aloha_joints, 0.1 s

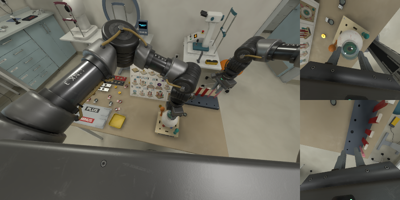R joints 103 41 -126 83 -64 12 22, 571 -404 1055, 1 -1 -100, 94 34 0, 26. L joints 97 -18 -107 94 -70 5 120, 378 -104 1051, 0 1 -100, -99 -15 0, 53. Torso joints 897. Base. Camera 119 2 1579, 54 4 -84, 7 -100 0
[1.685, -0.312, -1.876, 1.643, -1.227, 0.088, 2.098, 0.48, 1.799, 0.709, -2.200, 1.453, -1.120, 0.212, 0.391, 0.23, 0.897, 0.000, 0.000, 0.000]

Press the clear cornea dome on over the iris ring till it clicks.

[1.673, -0.315, -1.886, 1.635, -1.218, 0.076, 2.093, 0.37, 1.742, 0.679, -2.209, 1.130, -1.131, 0.334, -0.084, 0.23, 0.897, 0.000, 0.000, 0.000]
